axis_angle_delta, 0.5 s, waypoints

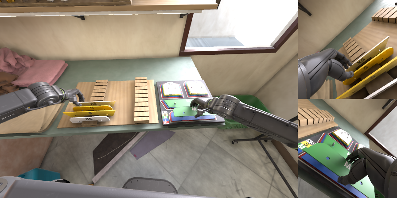R 482 -206 68, 0 10 -99, 99 15 1, 52, tips 13 7 105, 18 72 106, 3 72 105, -11 72 103, -23 69 91. L 467 387 101, 1 -5 -100, -99 -13 0, 14, tips 12 -26 104, 20 -53 106, 5 -52 105, -8 -34 56, -18 -33 50. Base. Head 4 51. Camera 129 6 583, 63 5 -78, 8 -100 0

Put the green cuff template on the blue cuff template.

right position: 0.0 0.2 -2.9; gripper: 3.8; thumb: 0.0 0.1 0.0; index: 0.0 0.0 0.0; little: 0.0 0.0 0.0
left position: 0.1 0.0 -4.4; rotation: 0.97 0.23 0.01 0.5; gripper: 0.5; thumb: 0.0 -0.4 0.0; index: 0.0 0.7 -0.1; middle: 0.0 0.4 0.0; ring: 0.0 0.0 -0.1; little: 0.0 0.0 0.0
base: 0.0 0.0 0.0
head: 0.1 0.0
